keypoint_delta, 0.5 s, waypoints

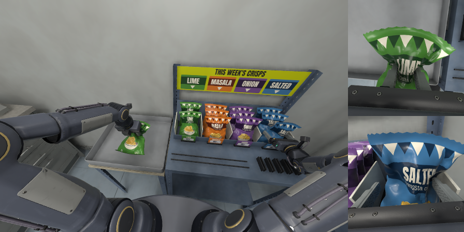R 627 582 434, 11 24 96, 99 0 -11, 110. L -219 525 395, 3 97 26, 99 0 -10, 32. Base. Camera 1544, 0 70 71, 100 0 0

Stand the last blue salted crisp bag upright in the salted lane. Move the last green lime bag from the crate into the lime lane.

R497499491500500501500500501 L500500500495500501504500500
